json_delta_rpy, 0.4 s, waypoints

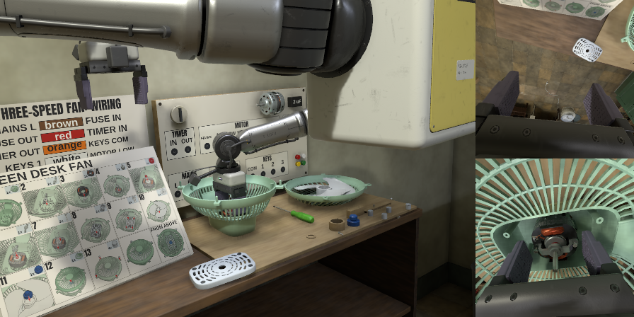R 551 -45 74, -1 0 -100, 100 -8 0, 73. L 415 306 402, 0 0 -100, 0 -100 0, 94. Base. Camera -314 591 431, 77 -60 -20, -62 -78 -6

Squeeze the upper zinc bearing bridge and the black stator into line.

{"right": {"position": {"x": 0.0, "y": -0.4, "z": -14.3}, "rotation": {"roll": 0.0, "pitch": -0.1, "yaw": 0.0}}, "left": {"position": {"x": 0.2, "y": -0.1, "z": 0.1}}}
